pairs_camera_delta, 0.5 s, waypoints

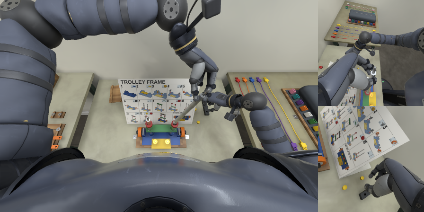R 270 10 610, -1 46 89, -64 -68 35, 9, tips 15 30 124, 15 64 125, 6 44 75, -10 40 66, -21 39 60. L 123 -28 327, -2 95 32, -93 10 -36, 9, tips 15 -33 124, 24 -57 125, 6 -58 125, -10 -42 56, -22 -41 51. Base. Head 0 63. Camera 691, 0 -45 -89

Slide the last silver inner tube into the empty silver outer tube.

R: position x=+0 y=+0 z=+0 grip=-1 thumb thumb_x=+0 thumb_y=+1 thumb_z=+0 index index_x=+0 index_y=+1 index_z=+0 middle middle_x=+0 middle_y=+0 middle_z=+0 ring ring_x=+0 ring_y=+0 ring_z=+0 little little_x=+0 little_y=+0 little_z=+0 | L: position x=+3 y=+3 z=+9 rotation rx=+0.0 ry=-0.5 rz=+0.2 grip=-9 thumb thumb_x=+2 thumb_y=-14 thumb_z=-4 index index_x=-2 index_y=+7 index_z=-3 middle middle_x=-1 middle_y=+6 middle_z=-3 ring ring_x=-1 ring_y=+0 ring_z=+1 little little_x=+0 little_y=+0 little_z=+0 | base forward=+0 left=+0 turn_left=+0.0
